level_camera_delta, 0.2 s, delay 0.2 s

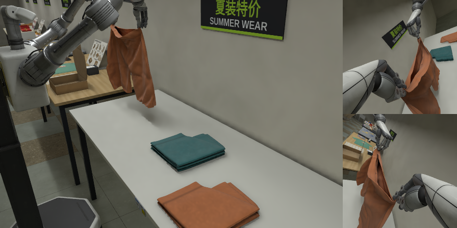R -180 193 1669, 2 99 14, 11 -14 98, 0, tips 21 60 129, 31 62 138, 5 46 130, -11 49 129. L -385 192 1953, 14 99 -3, -96 14 25, 0, tips 17 -40 135, 26 -53 135, 9 -55 136, -11 -51 132. Base. Camera 1587, -2 40 92, 100 4 0

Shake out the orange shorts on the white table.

R500500500t501519488i488469487m500500500r500500500 L500500500t505461480i492521489m497513493r500499500
